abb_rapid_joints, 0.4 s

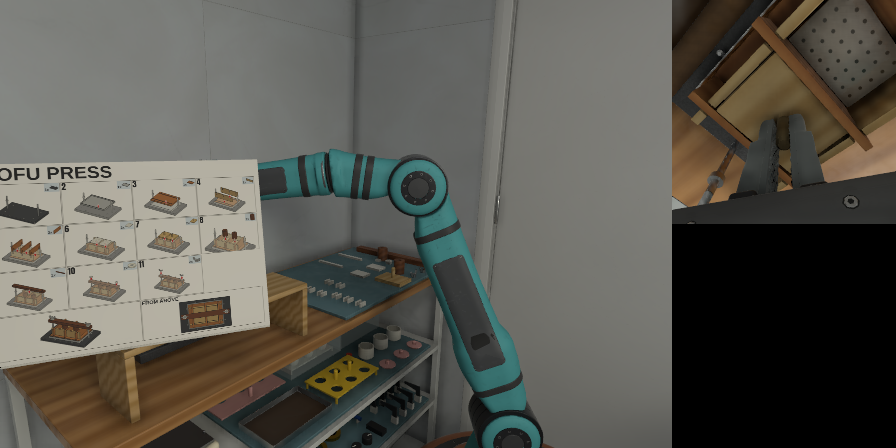R joints -42 18 80 1 77 -117, 645 539 112, 4 7 -100, -36 -93 -8, 11. Base. Camera -340 890 489, 73 -65 -22, -66 -75 1
MoveAbsJ [-42.4,17.9,80.3,1.3,77.3,-116.5], vmax, fine, tool0;
g_MoveTo 10.7;
Set_base [0.0,0.0,0.0];

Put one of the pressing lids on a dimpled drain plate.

MoveAbsJ [-42.8,20.0,80.1,-0.1,79.6,-115.8], vmax, fine, tool0;
g_MoveTo 0.0;
